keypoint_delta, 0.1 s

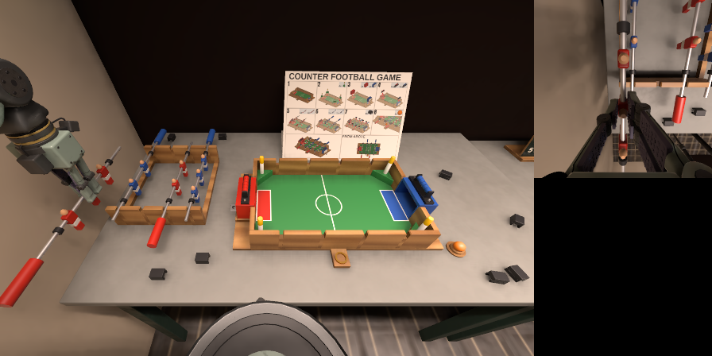R -415 387 334, 0 100 1, 100 0 0, 13. Base. Head 0 46. Camera 548, 0 72 70, 100 0 0

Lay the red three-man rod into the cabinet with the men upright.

R502501503511499498486499498 B502499500 E500500
